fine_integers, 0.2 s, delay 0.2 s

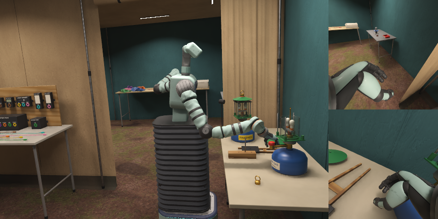R 563 -274 89, 1 41 -91, 100 -6 -2, 23, tips 13 21 104, 18 57 105, 3 57 105. L -2 621 388, 65 -19 -74, -8 -98 19, 30, tips 13 -18 104, 18 -61 105, 3 -60 105. Base. Camera 244 -1858 638, -20 96 -18, 98 19 -7
56343,-27411,8908,-20557,-19192,-4170,2334,1261,2119,10413,1825,5725,10533,332,5701,10464,-248,62119,38768,27518,-65,10221,3006,1276,-1792,10426,1778,-6068,10524,343,-6048,10544,0,0,0

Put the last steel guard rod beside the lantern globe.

48216,-26204,13251,-17236,-17484,-7332,2372,1273,2178,10420,1824,5744,10537,333,5719,10471,-283,62137,38753,27524,-66,10226,3023,1288,-1768,10428,1774,-6020,10522,346,-6104,10539,1,-3,3
